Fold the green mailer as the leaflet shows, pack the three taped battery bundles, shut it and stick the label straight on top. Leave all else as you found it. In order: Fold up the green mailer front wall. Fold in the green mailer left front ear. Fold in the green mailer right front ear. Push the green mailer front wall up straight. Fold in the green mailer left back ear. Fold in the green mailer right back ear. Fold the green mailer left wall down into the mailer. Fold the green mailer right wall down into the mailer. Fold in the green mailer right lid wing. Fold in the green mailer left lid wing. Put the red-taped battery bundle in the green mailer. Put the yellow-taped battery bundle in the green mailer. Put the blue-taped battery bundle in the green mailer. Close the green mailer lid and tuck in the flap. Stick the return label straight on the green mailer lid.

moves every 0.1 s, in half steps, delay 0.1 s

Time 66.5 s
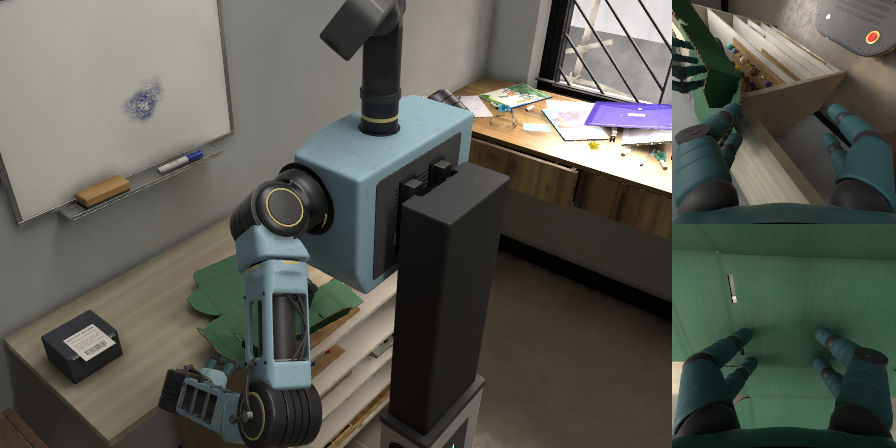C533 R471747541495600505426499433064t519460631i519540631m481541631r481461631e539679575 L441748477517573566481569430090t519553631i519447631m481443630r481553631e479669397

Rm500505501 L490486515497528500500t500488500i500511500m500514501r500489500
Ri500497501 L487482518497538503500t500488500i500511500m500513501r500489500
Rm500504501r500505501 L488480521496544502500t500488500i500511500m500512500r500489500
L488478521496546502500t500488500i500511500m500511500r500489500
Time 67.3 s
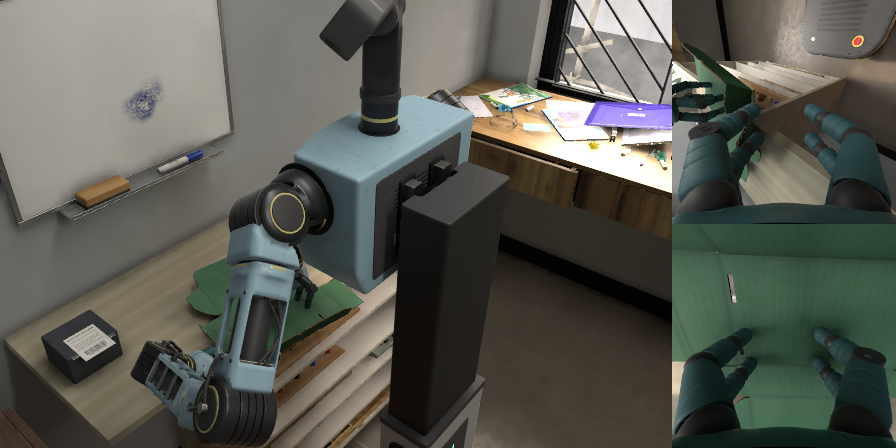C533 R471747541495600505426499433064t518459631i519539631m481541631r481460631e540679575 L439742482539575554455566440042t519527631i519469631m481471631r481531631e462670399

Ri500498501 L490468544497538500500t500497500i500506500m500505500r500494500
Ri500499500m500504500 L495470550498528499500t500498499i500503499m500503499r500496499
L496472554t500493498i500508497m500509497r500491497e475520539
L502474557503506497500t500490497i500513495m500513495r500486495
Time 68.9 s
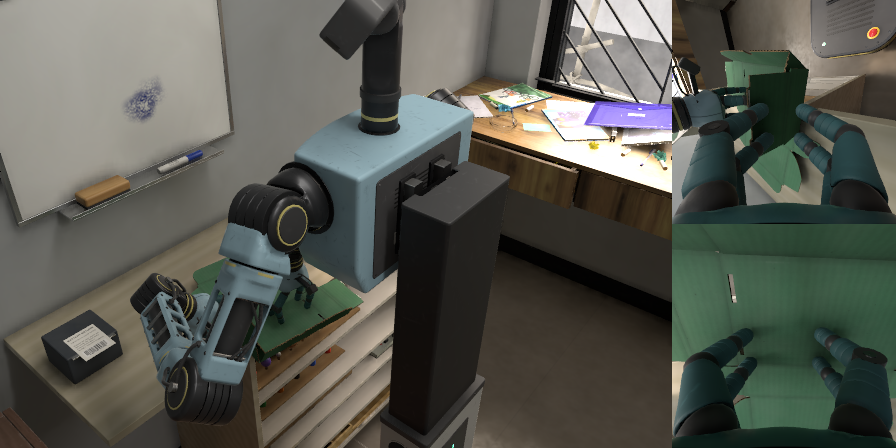C533 R471747541495600505426499433063t518460631i519540631m481541631r481460631e539678575 L441727504549576543443565450028t519520631i519476632m481481631r481520631e448677413

R500486503i500501501m500502501 L479470488474498528500i500502500
R500480503r500503501 L487478494479500522500i500502500
Rt500499500m500500501 L494486498i500502499
Rm500498500r500498499 Li500502499
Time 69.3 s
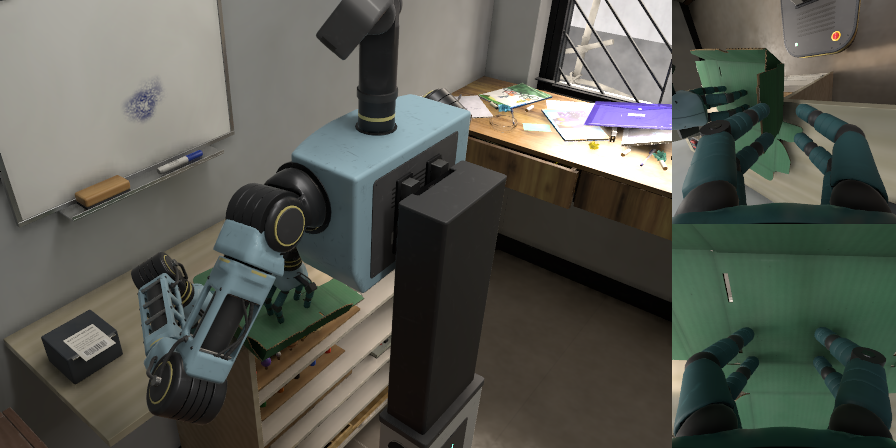C533 R471745542496600504426500432063t519461631i519540632m481543632r481463632e539678576 L436723501536588532434548442026t519520631i519478632m481481631r481520631e444673412

Ri500500499m500498499r500497499 L505498497
Rt499499500m500498499
Rr500498499
hold
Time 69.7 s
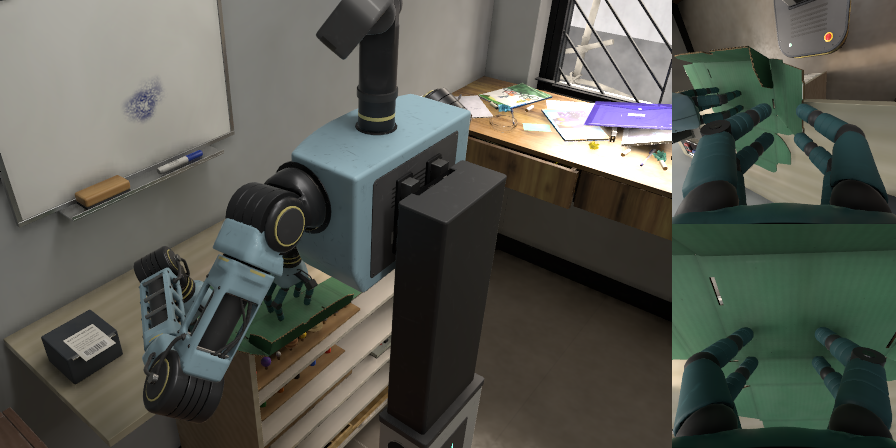C533 R471744542496600504427500432064t519460631i519540631m481541631r481461632e539678576 L436722501534589530433546441025t519520631i519479631m481481631r481520631e443673412

hold
R506500499 L506500499
R510498498 L507500498
R511498496 L507500498
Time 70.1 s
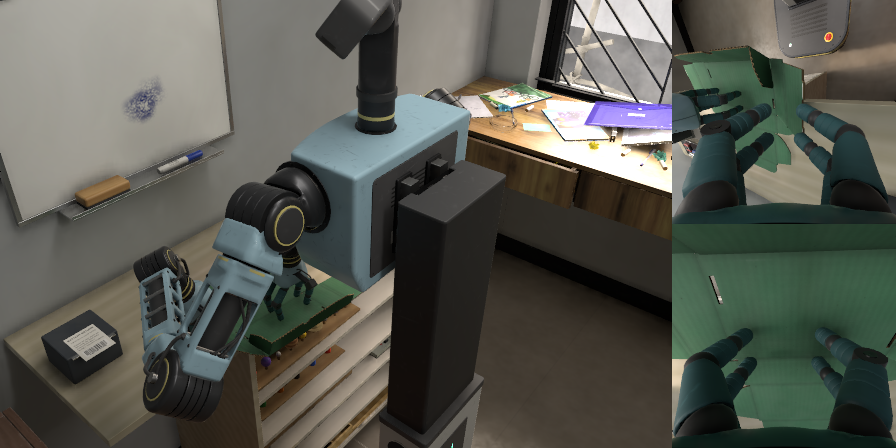C533 R471744542496600504427500431064t518460631i519540631m481540631r481460631e539678576 L436722501534589530433546441025t519520631i519479631m481481631r481520631e443673412

R508498496 L507500498
hold
hold
hold
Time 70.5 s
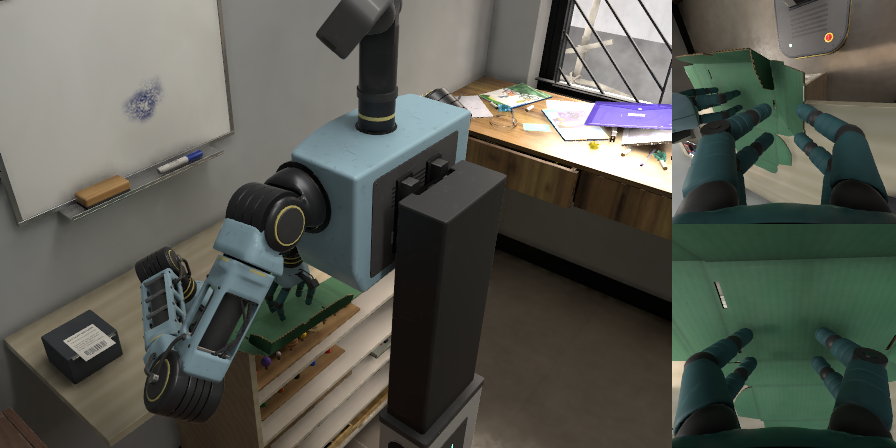C533 R472744541496600504427500431064t518460631i519540631m481540631r481460631e540678576 L437722501534589530433546441025t519520631i519479631m481481631r481520631e444673412

R511470499499490502500t500509500i500490500m500491500r500510500 Lt500510500i500491500m500490500r500510500
R521442500499480504500t500512500i500488500m500488500r500512500 L506500502499500502500i500490500m500489500r500511500
R530432504501468506500t500512500i500488500m500488500r500512500 L530496514490496512500t500509500e505518519
R535444508501462508500t500512500i500488500m500488500r500512500 L555492531479492522500
R537460512501456508500t500502500i500498500m500498500r500502500 L575490547474490531500
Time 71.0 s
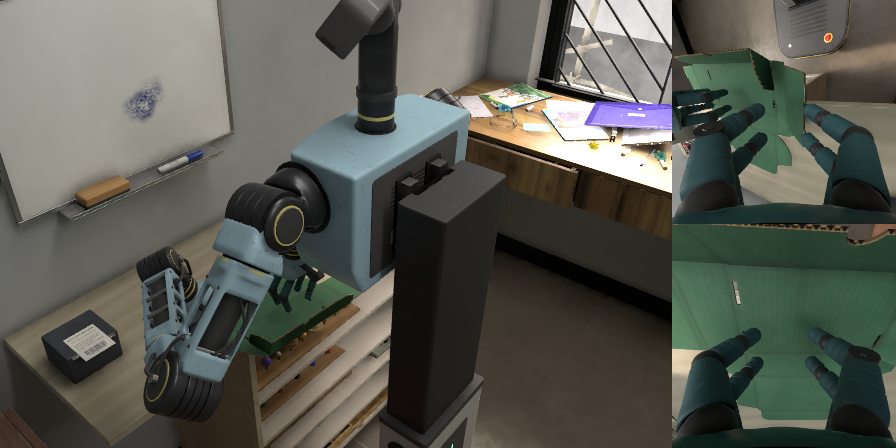C533 R474737541494600503434498425044t518470631i519531631m481531631r481469631e543676580 L437723501533590529433544440042t519529631i519471631m481472631r481529631e444674413

R538468514501454508500t500508498i500489498m500489498r500511498 L583490559472492534500
R537474515499454507500t500505500i500495500m500495500r500505500 L583496569476494532500
R537476515499454507500m500495500e539460538 L579502577480496530500e497538620
R536480517501454508500t500502500i500496500m500496500r500504500 L575506578483498527500e486522623
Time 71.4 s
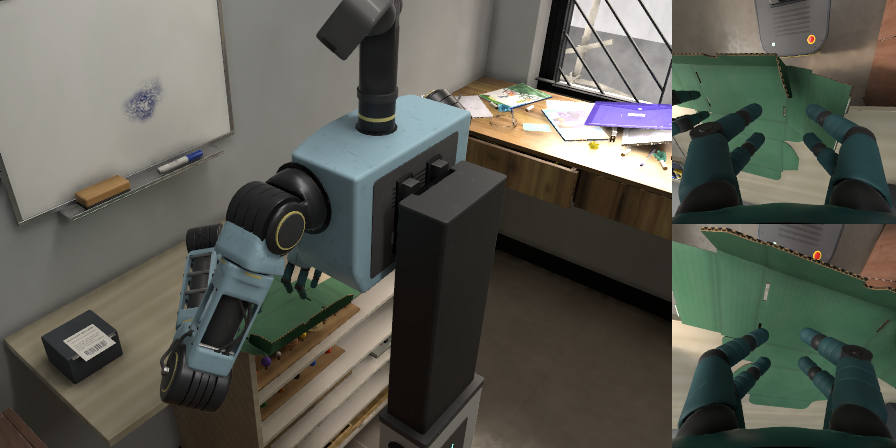C533 R480731543488599501455496411027t518478630i519522630m481522631r481478630e549671586 L450722509516597516430522432045t519530631i519469631m481470631r481531631e445681426

R534484518501454508500t500511496i500483494m500483494r500517494 L571514577485498527500e479508625
R533488520499454510500t501500500i500499500m500499500r500501500 L556534567488500521500e484502607
R535490521498454509500t500498501 L540556555492500516500e499502580
R533494523501454508500r500492503 L518580538
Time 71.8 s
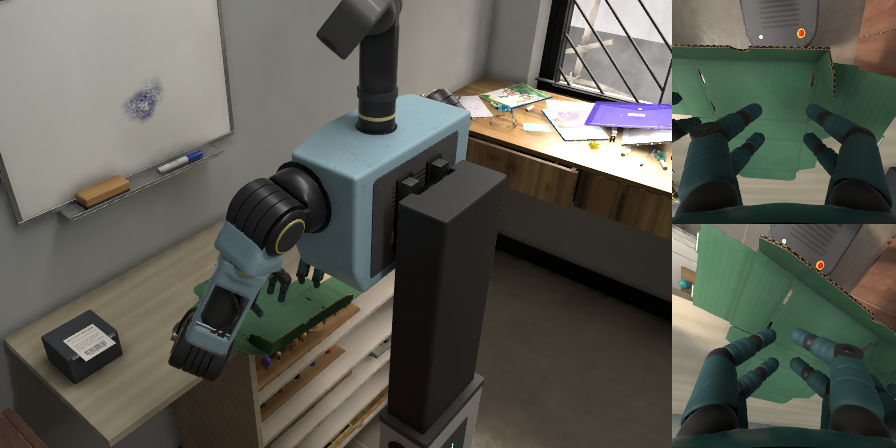C533 R485728546483599498480494402010t518486629i519512628m481512628r481488628e556665591 L461724522500600506429505430045t519530631i519469631m481470631r481531631e443684446

R534498525501454508500 L504592524
R534502525501454508500 L493596512
R532504527501454508500 L489590507
R532504527501454508500 L493574502
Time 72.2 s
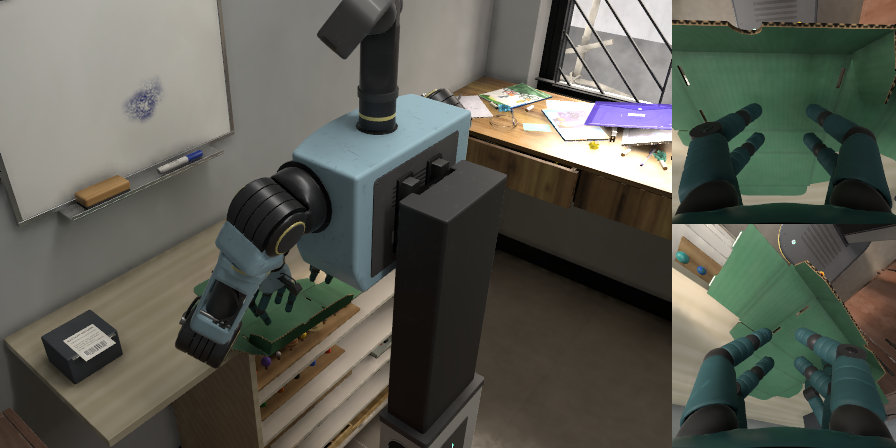C533 R491727551479598493506494400023t518480631i519519631m481519631r481481631e565658595 L462738528496600503429500430045t519530631i519469631m481470631r481531631e445685452

R534504528501454508500 L497556500
R534504528499454510500 L500534497
R532506530499454510500
R530508533501454508500 L498522496r500499501
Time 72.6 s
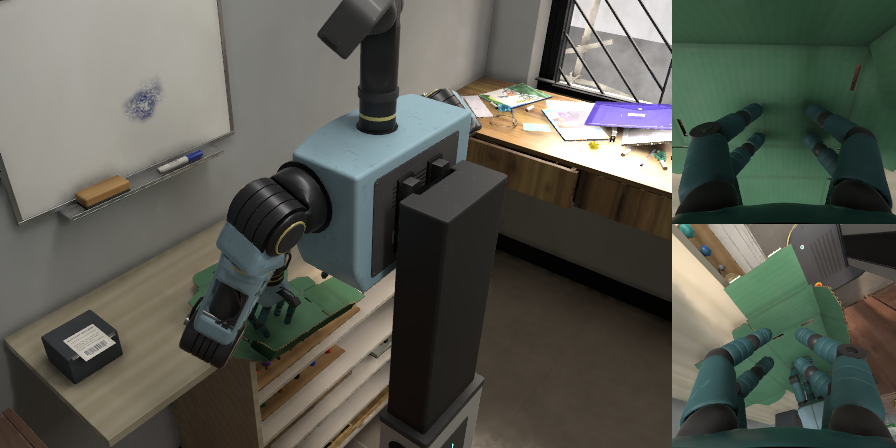C533 R496728555477596487532495406023t518480631i519520631m481520631r481480631e572651596 L462747529496600504429500430045t519531631i519470631m481470631r481531631e446685452

R527510533501454508500
R525516536501454508500 Lm500499501
R518528538501456508500
R497554544501464506500
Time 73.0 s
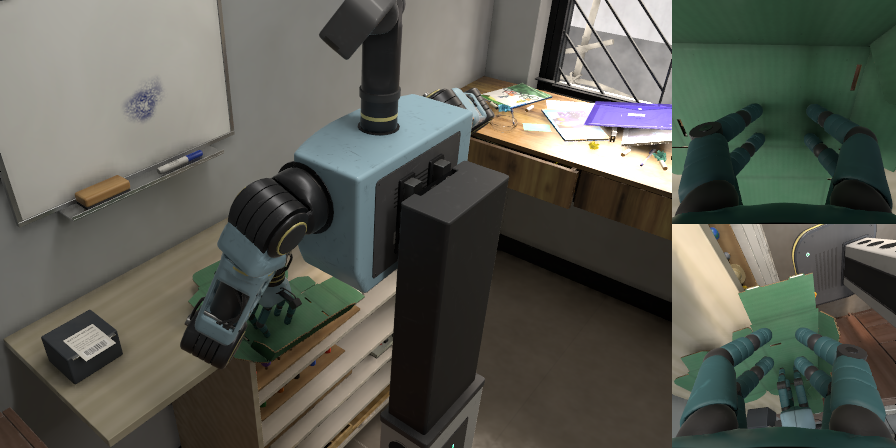C533 R501729560476595481556498417023t518480631i519520631m481520631r481480631e578645596 L462747529495600505429500430045t519531631i519470631m481470630r481531630e446686452

R476572545499474504500 L498520496498500496500
R472562534 Lt500499501r500498502
Lm500499502
R492512506 Lm500498502
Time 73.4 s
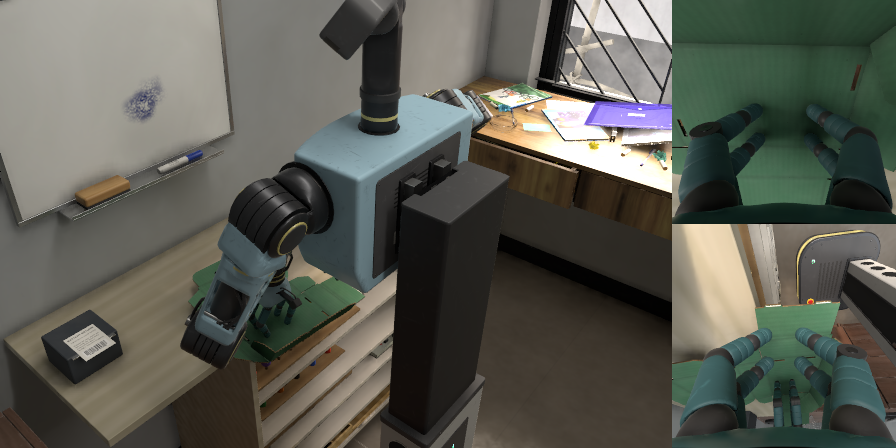C533 R500739567477594476570499428023t518480631i519520631m481520631r481480631e575648597 L462747529495600505429499430045t519531631i519470631m481470630r481531631e446686452

L498522496t500499500
Lr500498501
hold
Lt500498500
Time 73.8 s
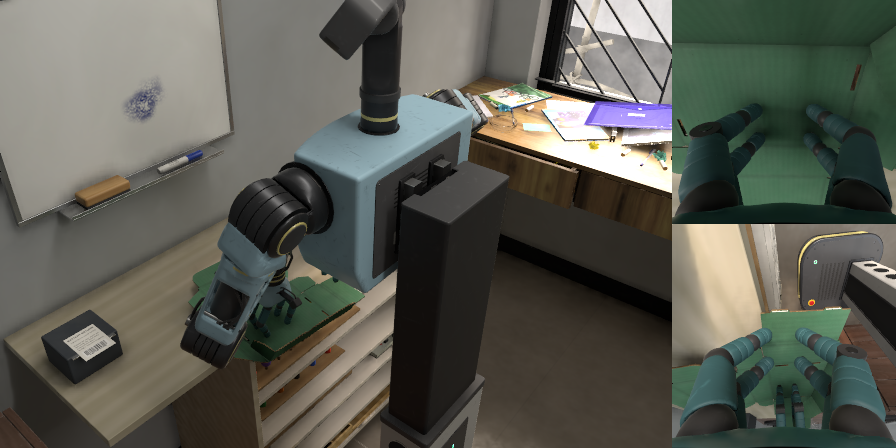C533 R499741568477594476570499429023t518480631i519520631m481520631r481480631e574648597 L462746529494600505429499430045t519531631i519470631m481470631r481531631e446686453

R497500500 Lr500497501
R494500501
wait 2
Lm500497501r500497500
R497500500
hold
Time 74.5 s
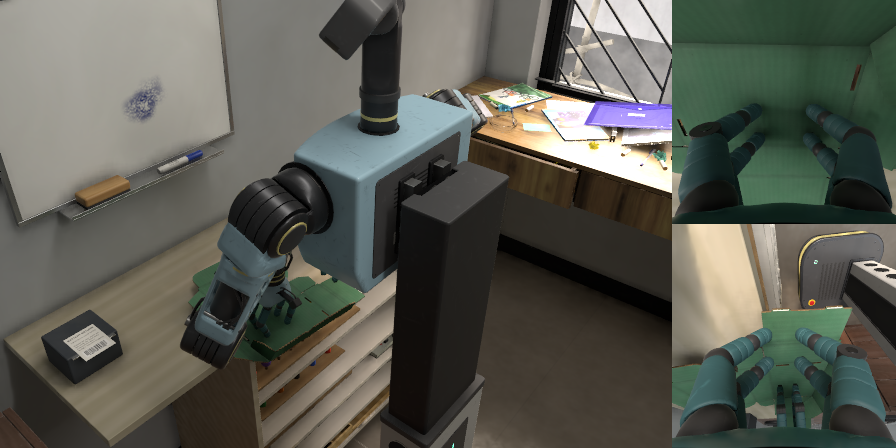C533 R499741568477594477570499428023t518480631i519520631m481520631r481480631e574649597 L462746529495600505429499430045t519531631i519469631m481470631r481531631e446686452

hold
R485516524
R472528547503500500500e469510506
R450528563
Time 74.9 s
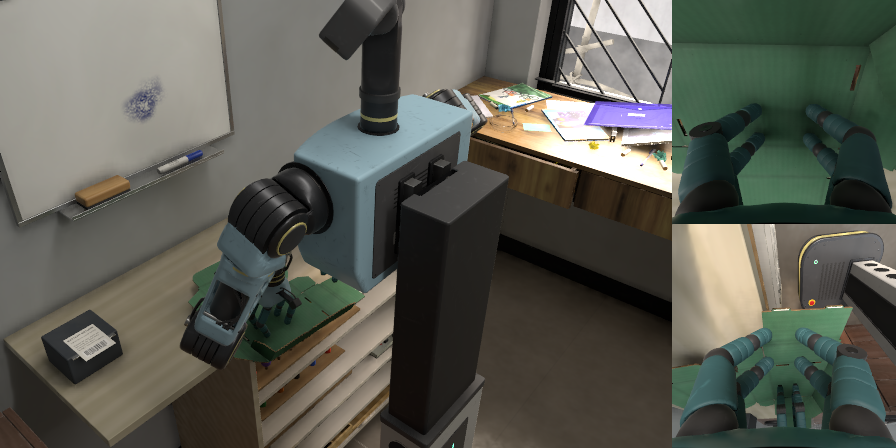C533 R498741568477594477570499428023t518480631i519520631m481520631r481480631e574649597 L462747529495600505429500430045t519530631i519469631m481470631r481531631e446686452

R434518557
R427506522
R433502483
R461504460
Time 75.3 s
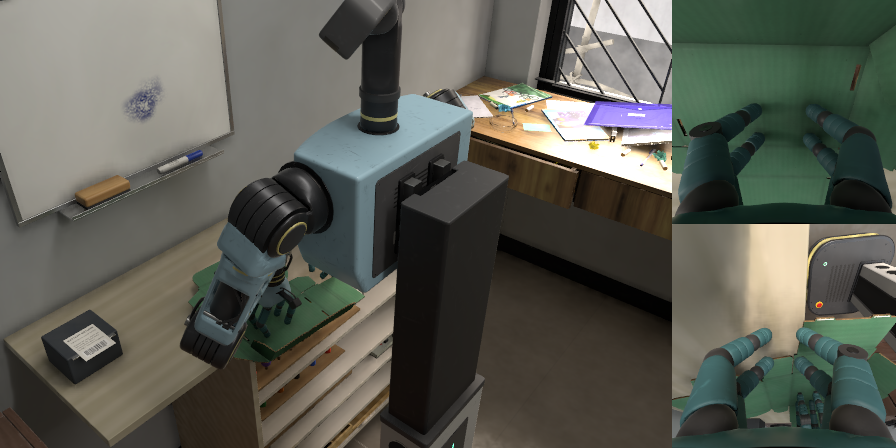C533 R489745577477595477570500429024t518480631i519520631m481520631r481480631e566652598 L462747529495600505429500430045t519530631i519469631m481470631r481531631e446685452

R491502458
R495496462
R483488467 Lt499499500i500501500
R465484463
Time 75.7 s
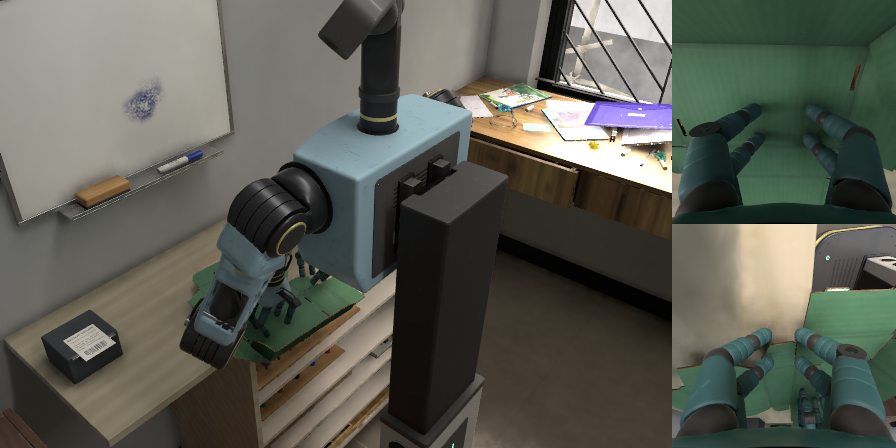C533 R485745571477595478570500428021t518480631i519518630m481520631r481480631e562655597 L462747529495600505429500430045t519530631i519469631m481470631r481530631e446686452

R457484464 Lm500497501
R455492460
R455502460 Lt500499500r500497501
R457514461
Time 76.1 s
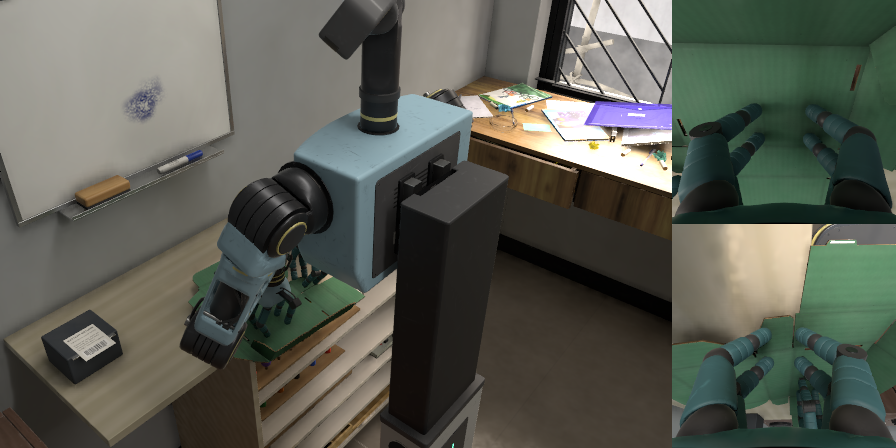C533 R479742564477595478570500428023t518480631i519519631m481520631r481480631e557657596 L462747529495600505429500430045t518530631i519469631m481470631r481531631e446686452

R461520462
R473516473
R491508482
R529496477e519492505
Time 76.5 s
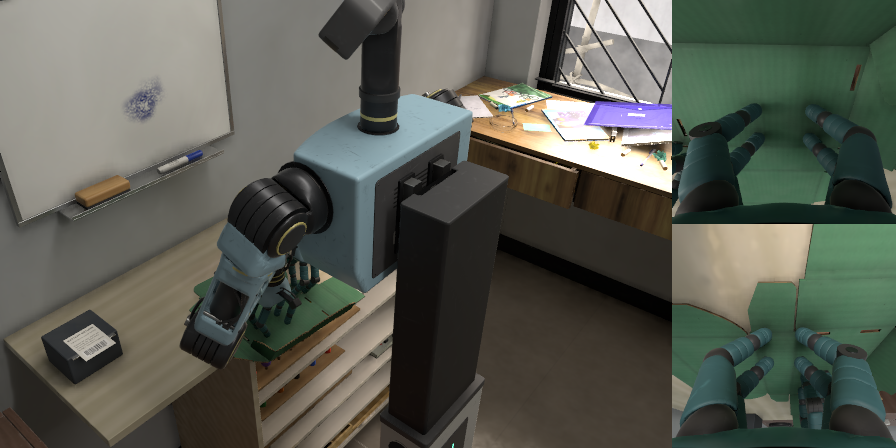C533 R473744558477595478570500428023t518480631i519519631m481520631r481480631e551661594 L462747529495600505429500430045t518530631i519469631m481470631r481530631e446685452

R567488467
R596484473 Lt500500501
R608484489
R609498516497504497500 Li500502501
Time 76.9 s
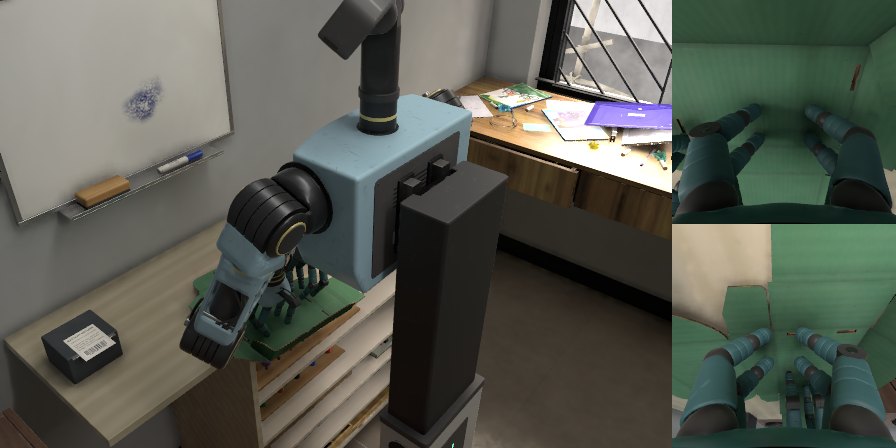C533 R481743554477595478570501428023t518480631i519520631m481520631r481480631e557659595 L462747529495600505429500430045t518530631i519469631m481470631r481530631e446686452

R604512535495508496500 Li500501501
R591516532492520494500 Lt501500500i500501500
R577514517491532492500 Li500500499
R564508501491542489500
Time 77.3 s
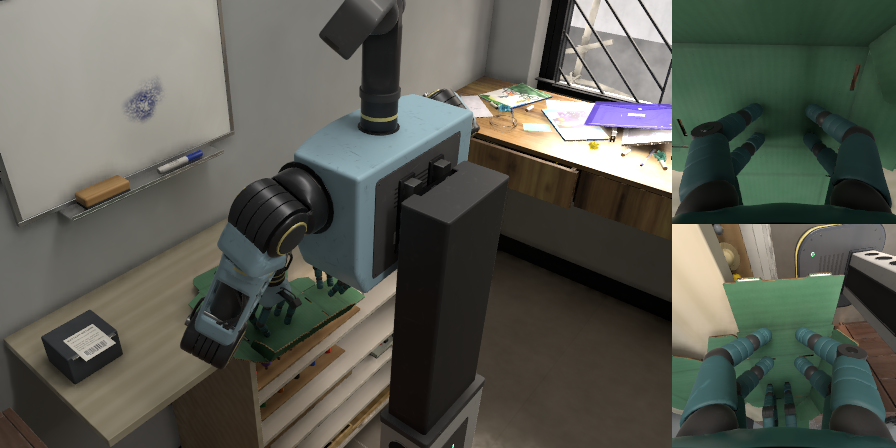C533 R498744558477595478567499425023t518480631i519520631m481520631r481480631e571653596 L462746529495600505429499430044t518530632i519470632m481470631r481531631e446686452

R555506494489544488500
R553506490489544488500
R554506485489544488500
R563504469491538489500
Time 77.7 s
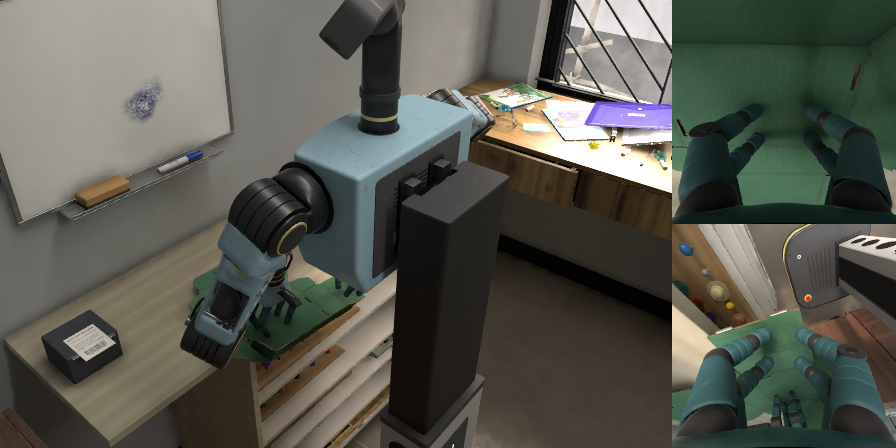C533 R508745557477595478547491412023t518480631i519520631m481520631r481480631e579649594 L462747529494600505429499430044t519530631i519470631m481470631r481531631e446686453

R564504449491532492500
R532502430494520495500
R493502424e484536492
R462502452 Lt500501500
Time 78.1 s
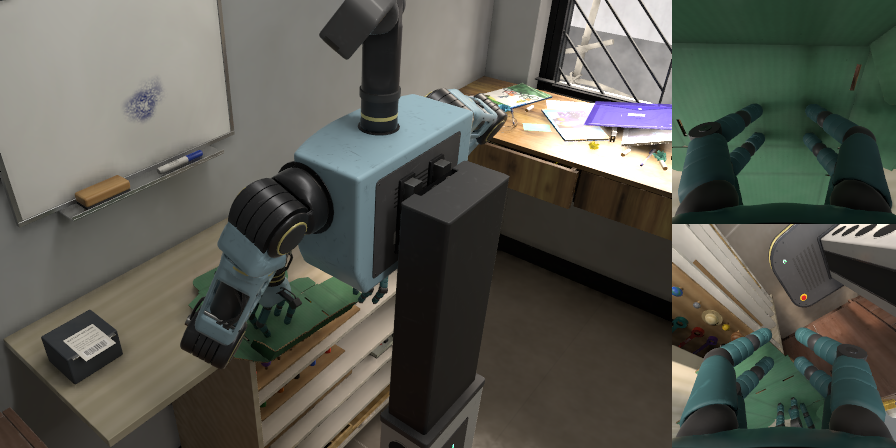C533 R518745550476595478528485405023t518480631i519520631m481520631r481480631e584648592 L462747529494600505429499430044t519530631i519470631m481470631r481531631e446686453

R451504490 Lr500496500
R452500523
R456496537 Li500500501
R455488535500498500500
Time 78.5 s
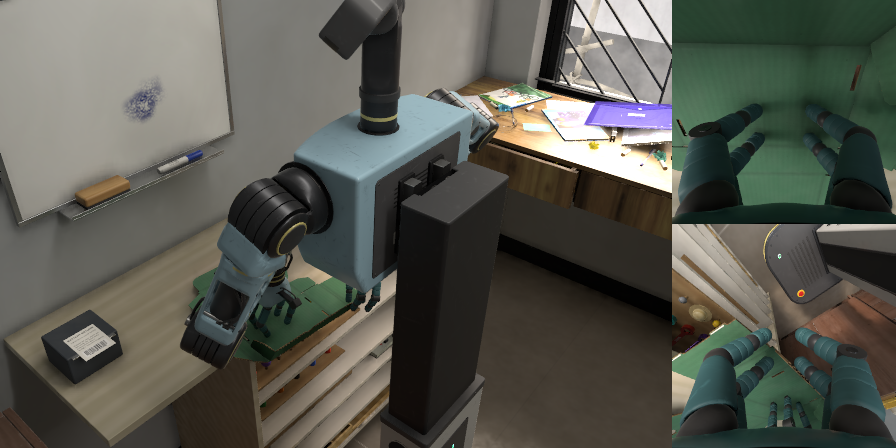C533 R512746546477595478527484405023t518480631i519520631m481520631r481480631e579653592 L462747529495600505429499430044t519530631i519470631m481470631r481530631e446686453

R452486530502494501500 Lt500501501
R445484519505484504500
R443486509508474506500
R446488499509464508500m500497500 Li500499500r500496501
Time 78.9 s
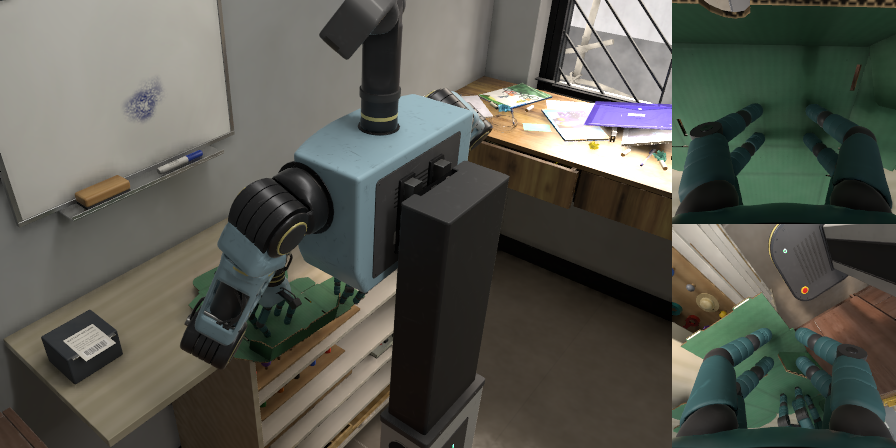C533 R505744551477595477530485406023t518480631i519520631m481522631r481480631e576654593 L462747529495600505429500430044t519530631i519470631m481470631r481531631e446686452

R451490493509460511500 Lm500496501
R456492487509458511500
R460496479509458511500m500498499
R462498471511460509500e456516503
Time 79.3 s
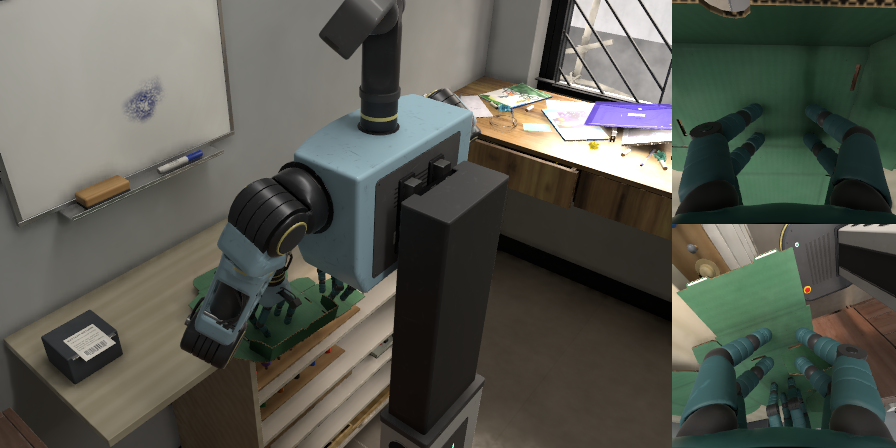C533 R497742550477595477550492414023t518480631i519520631m481520631r481480631e570656594 L462747529495600504429499430044t519530631i519470631m481470631r481531631e446686453

R465502463509464508500
R473506454508472506500 Li500498501
R483510452m500501500
R491508461500492503500 Lt500502500
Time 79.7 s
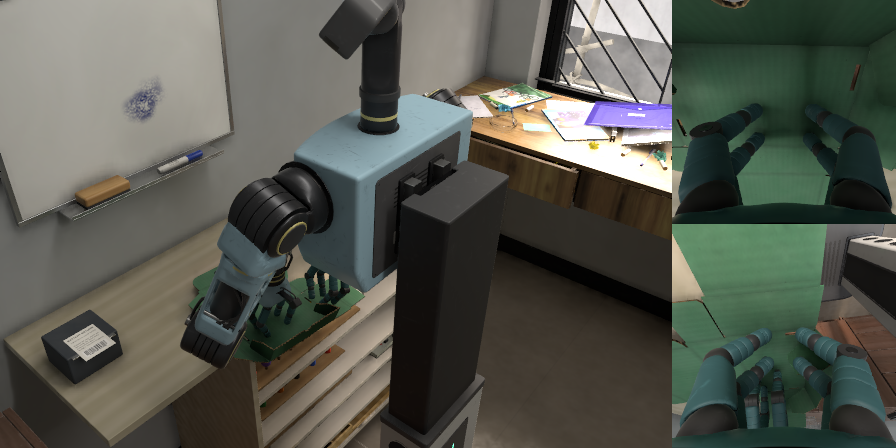C533 R491742544477595478567499426023t518480631i519520631m481518630r481480631e563659594 L462747529494600505429499430044t519530631i519470631m481470631r481530631e446685453

R494504482m500502501 Li500498500
R497498516m500503501
R495488543500500500500
R499472551
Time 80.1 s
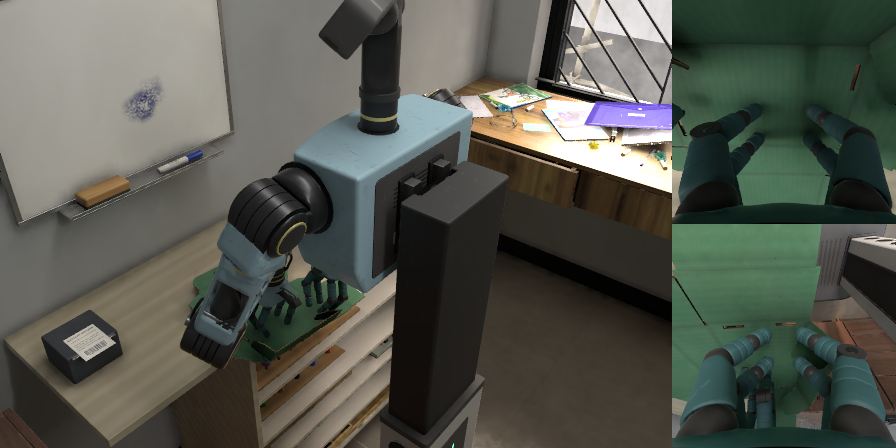C533 R490743540477595477570500429023t518480631i519520631m481519631r481480631e561662593 L462747529494600505429499430044t519530631i519470631m481469631r481530631e446685453

R504454545
R510440532
R512436523
R508454515m500499500
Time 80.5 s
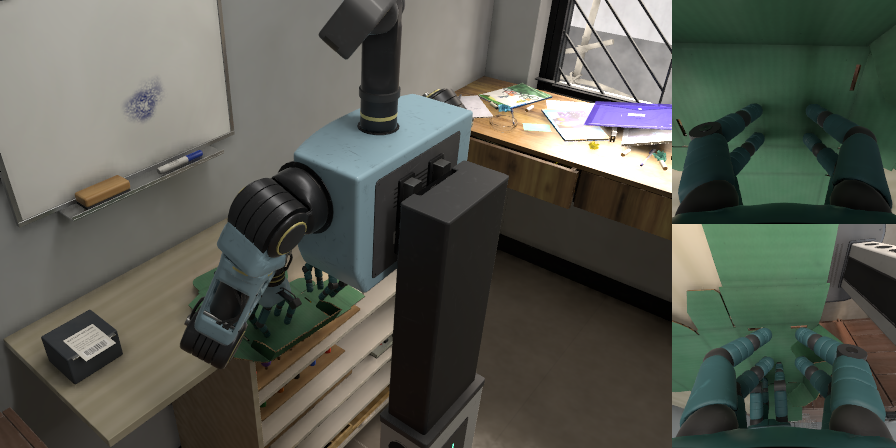C533 R491736548477595477570500428023t518480631i519520631m481520631r481480631e565656596 L462747529495600505429499430044t519530631i519470631m481469631r481530631e446685452

R505476507
Lt500502501i500498501m500497501
hold
Lr500497500
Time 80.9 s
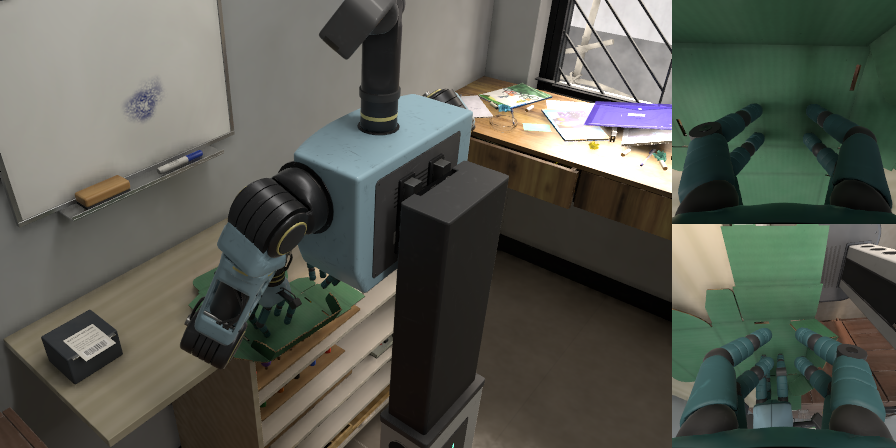C533 R492730549477595477570500428023t518480631i519520631m481520631r481480631e567652597 L462747529495600505429499430044t519530631i519470631m481469631r481530631e446685452

Rm500501500
hold
L500520497497500495500
L500516500494500492500
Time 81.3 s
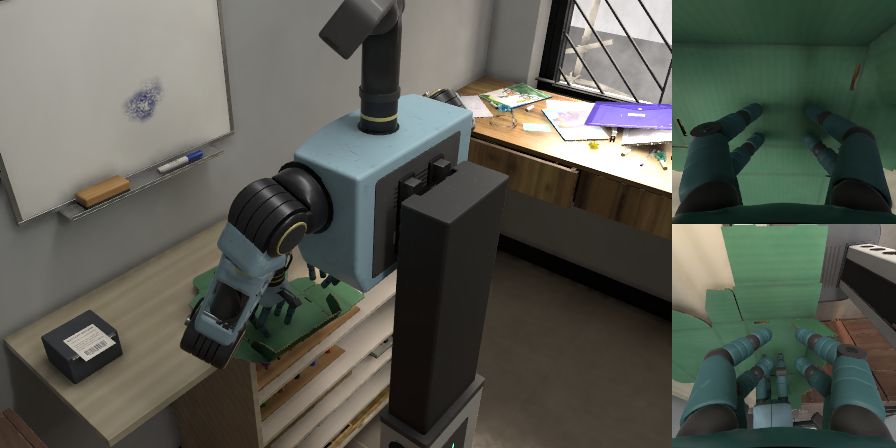C533 R492730549477595477570500428023t518480631i519520631m481520631r481480631e567652597 L462747529495600505429500430044t519530631i519470631m481470631r481530631e446685452

L500512500491502489500t500502500
L502508501492502488500
L494506501492500491500i500497500
L480506499495498493500t500501500
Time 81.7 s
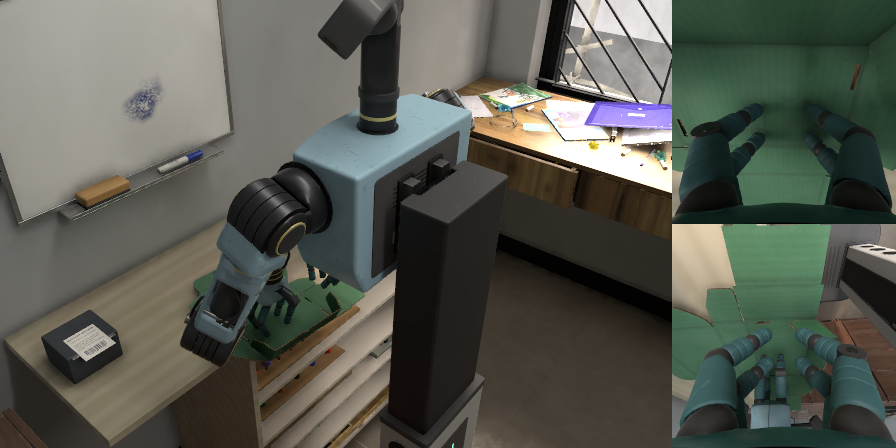C533 R492730549477595477570500428023t518480631i519520631m481520631r481480631e567652597 L462746529498600501429500430045t519531631i519470631m481470631r481531631e446685454

L466508497497496495500m500496501
L454508496498494499500
L450508492498494499500t500499500i500501500
L448508490498494499500m500502500r500501501
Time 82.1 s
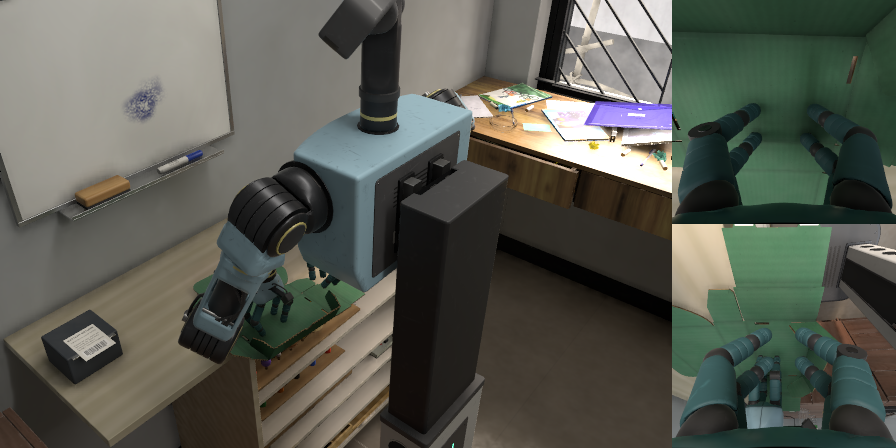C533 R492730550477595477570500428023t518480631i519520631m481520631r481480631e567652597 L458746529501600500430501429048t519532631i519468631m481465632r481527631e445685454

L448508490498492499500t500497499i500504499m500505499r500499499
L449508489t500494499i500510498m500512498r500495499
L449508489499492502500m500512498
L449506489t500497500i500506499m500510499r500499500
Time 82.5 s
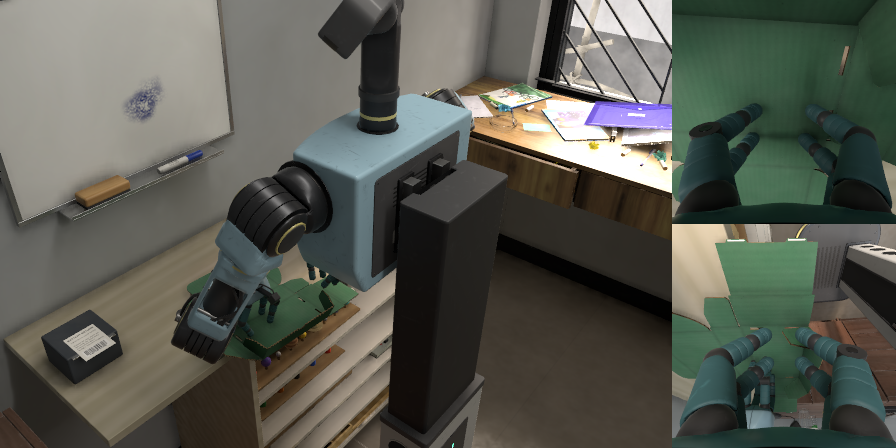C533 R492730550477595477570500428023t518480631i519520631m481520631r481480631e567652597 L450746529501600500432501427042t519529631i519471631m481464631r481524630e442683453

L458506491498494499500t500501500i500501500r500503500
L472506493498496499500i500497501r500505501
Lt500504501i500496501m500501501r500506501
Li500496501
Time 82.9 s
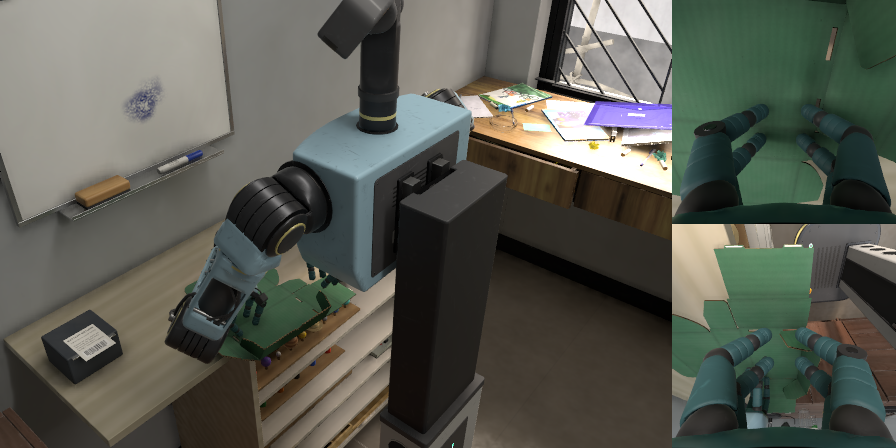C533 R492730550477595477570500428023t518480631i519520631m481520631r481480631e567652597 L444746528501600500434501425033t519526630i519476630m481472630r481523630e440682452

Lm500500501
Li500498500r500504501
L497502495t500497500i500504500m500503500r500493500
L501472493499506502500t500489498i500515496m500514497r500482496
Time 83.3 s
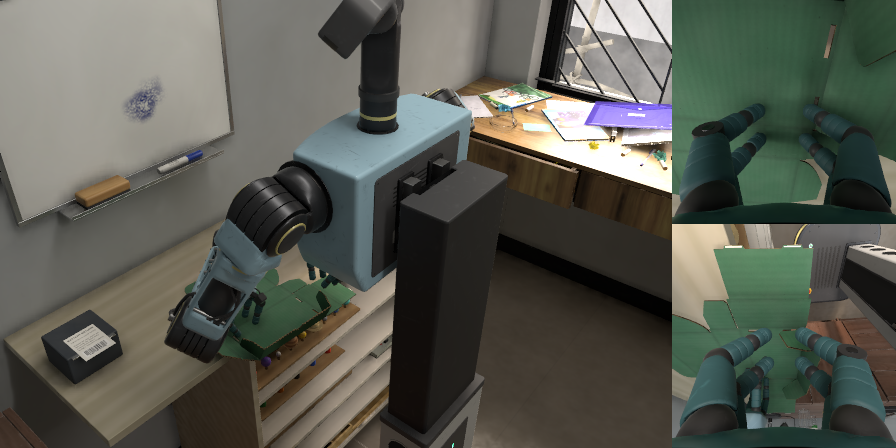C533 R492730550477595477570500428023t518480631i519520631m481520631r481480631e567652597 L443746528501600500434500425039t519527631i519472631m481472631r481525630e440682452

L508442491499514504500t500481494i500528490m500527491r500470489
L519434487499526507500t500477491i500533484m500533485r500466483
L528448482499536510500t500482493i500526488m500526488r500476488
L532466480501542511500t500510505i500485507m500489505r500518507e477486494
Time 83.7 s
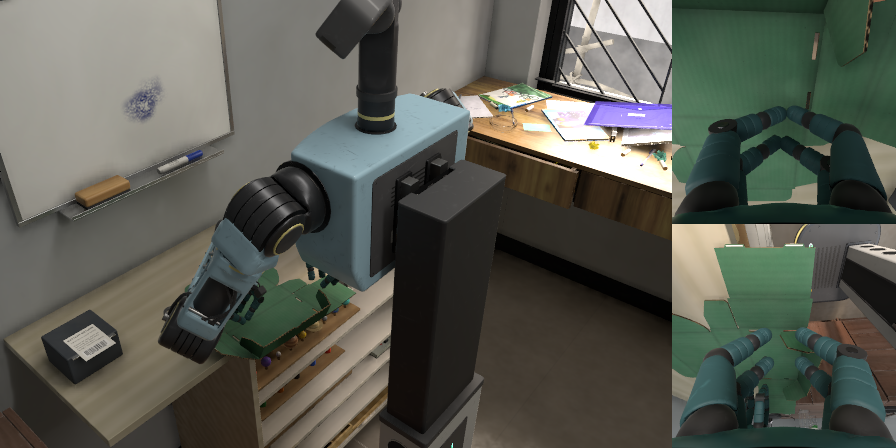C533 R492730550477595477570500428023t518480631i519520631m481520631r481480631e567652597 L445739527498600499428498431000t519509625i519497622m481491625r481502623e438681451

L534478481500544513500m500489506e469482497
L534482481500546513500r500517507e469480500
L530484483499542510500e475482502
L520490488499528507500e483486502
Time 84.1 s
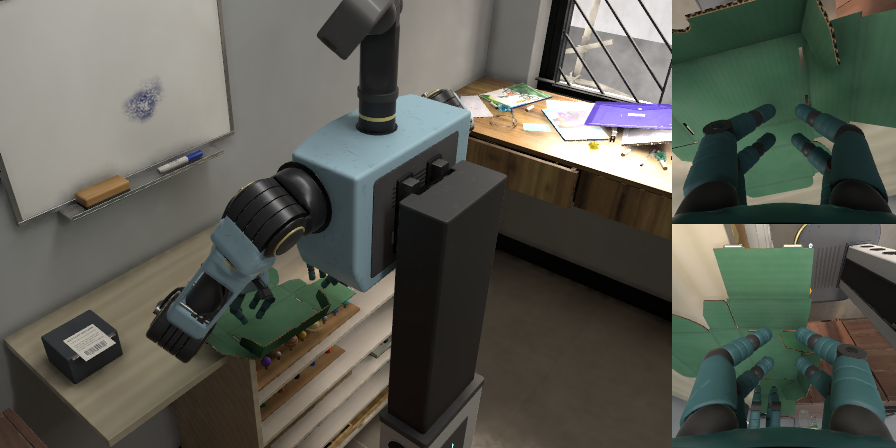C533 R492730550477595477570500428023t518480631i519520631m481520631r481480631e568653597 L450735524490600501413492451021t519519631i519482630m481482630r481518630e434679450

hold
L504498495r500501500
hold
hold
R503498497 L505496494500508503500
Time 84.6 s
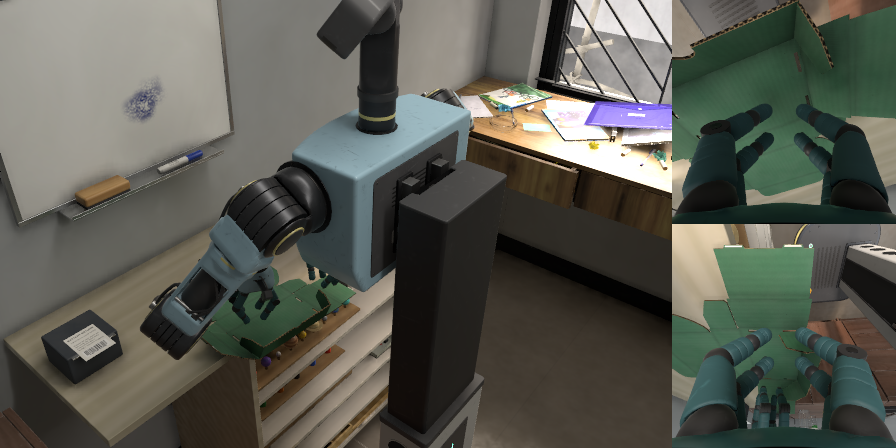C533 R492730550477595477570500428023t518480631i519520631m481520631r481480631e568652597 L452734523488599502409490459024t519520631i519480631m481481631r481520631e432677450

L511492491499516504500e487490503
L516490487499522507500e478482508
L519490487499526507500e478482508
L523488485499532510500e482484506
